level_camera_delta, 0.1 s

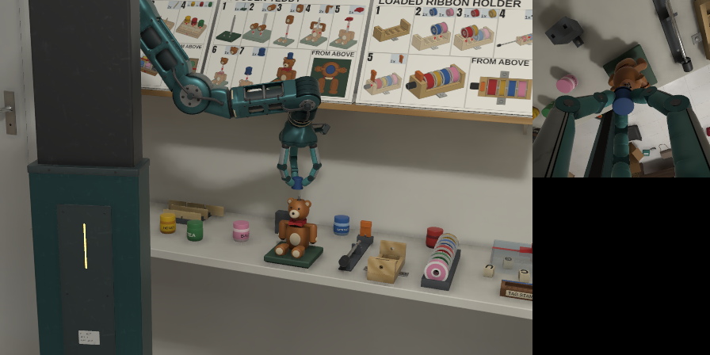R 86 441 1736, 0 100 4, 15 4 -99, 21, tips 0 -18 152, 19 11 152, -15 8 152. Base. Camera 641, 1 24 97, 100 -2 0

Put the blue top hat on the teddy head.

R508509496496499499485t500508496i489494495m511494494
